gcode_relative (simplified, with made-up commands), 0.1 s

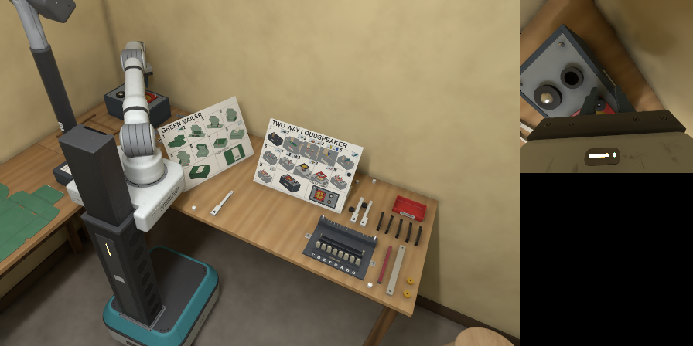R 670 474 945, 7 11 -99, 80 -60 -1, 31. Base. Camera -755 -782 2012, 68 26 -68, 40 -92 5

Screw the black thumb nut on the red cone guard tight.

G91 G1 X2.7 Y-4.1 Z0.0 A0.0 B-0.2 C0.0 S30.7
